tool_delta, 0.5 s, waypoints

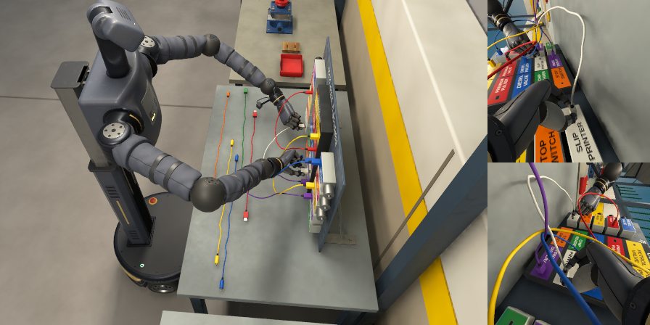R 218 1117 853, 82 57 -7, 7 1 100, 6, tips 16 32 124, 16 60 125, 7 45 63, -10 43 56, -21 41 50. L 248 1182 1154, 82 57 -8, 9 1 100, 5, tips 15 -32 124, 15 -61 125, 7 -45 63, -10 -43 56, -22 -41 51. Base. Camera 1260, 0 78 62, 100 0 0

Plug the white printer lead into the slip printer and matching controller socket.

R496498507501501501494t501516495i502485495m500500501r500500500l500500500 L498501504500500500495t499486495i503514496m500500500r500500500l501501501 B500500500
